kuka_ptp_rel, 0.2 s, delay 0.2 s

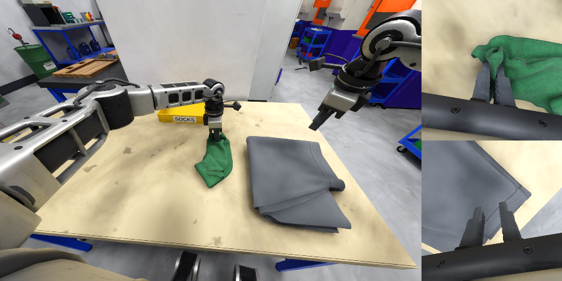R joints 105 47 -95 97 -87 87 -10, 496 -217 182, 18 2 -98, 85 -50 15, 23. L joints 82 16 -93 61 -89 78 -36, 551 76 16, -1 -11 -99, -99 -17 3, 7. Torso joints 353. Base. Head 11 45. Camera 119 16 429, 70 14 -70, 20 -98 0

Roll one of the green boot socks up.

L: PTP_REL {A1 1.02, A2 0.57, A3 -0.11, A4 2.01, A5 -0.33, A6 0.61, A7 2.00}
